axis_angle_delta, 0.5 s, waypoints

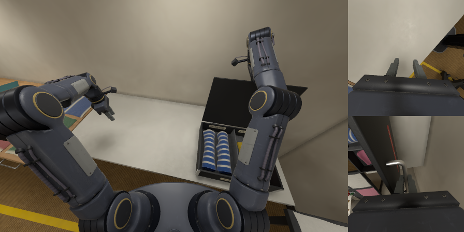R 591 -424 418, -1 -38 -92, 97 -22 8, 10. L 492 358 269, 0 -14 -99, -94 -35 5, 39. Base. Head 0 49. Camera 52 1 773, 66 0 -75, 0 -100 0

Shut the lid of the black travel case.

right position: -5.2 1.2 0.1; rotation: 0.91 -0.35 0.23 2.9; gripper: 0.7
left position: 0.0 0.0 0.0
base: 0.0 0.0 0.0
head: -0.2 0.0
